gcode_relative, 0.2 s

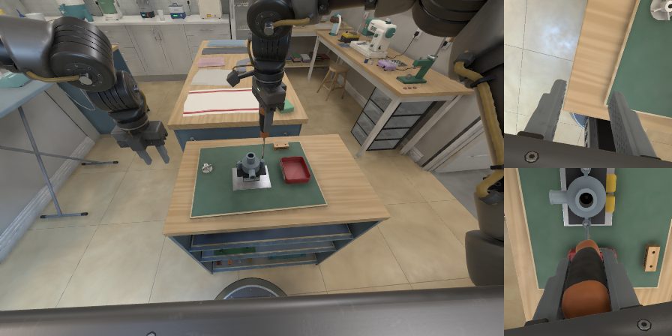R 547 -59 271, 0 1 -100, 96 28 1, 29. L 490 272 193, 0 0 -100, 6 -100 0, 43. Base. Head -2 50. Camera 127 -3 568, 65 -3 -76, -4 -100 0

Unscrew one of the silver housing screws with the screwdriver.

T1 G91 G1 X0.3 Y-0.5 Z0.6 A0.0 B0.0 C-24.6 S0.1
